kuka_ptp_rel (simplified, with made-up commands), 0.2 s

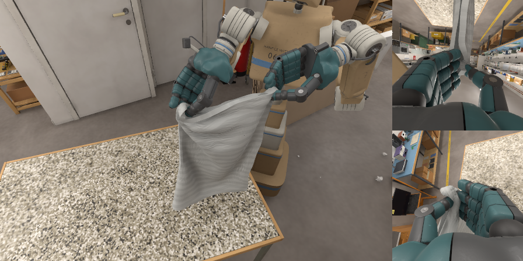R joints 84 17 62 -7 -101 148, 805 -244 603, 68 -32 -66, -66 -66 -37, 3, tips 0 -18 178, 43 11 183, 14 11 183, -14 11 183, -43 11 183. L joints 69 17 92 57 -87 -90, 673 -24 632, 52 -76 -38, 79 60 -11, 2, tips 0 24 180, 43 -3 183, 14 -3 183, -14 -3 183, -43 -3 183. Torso joints 547. Camera 1260 -39 1049, -63 -25 -74, -35 94 -3

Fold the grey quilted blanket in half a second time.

R: PTP_REL {A1 -4.33, A2 2.17, A3 5.15, A4 5.75, A5 1.45, A6 1.66}
R: GRIP(0.0)
L: PTP_REL {A1 0.03, A2 -0.77, A3 -2.85, A4 1.62, A5 -1.04, A6 -1.16}
L: GRIP(0.0)
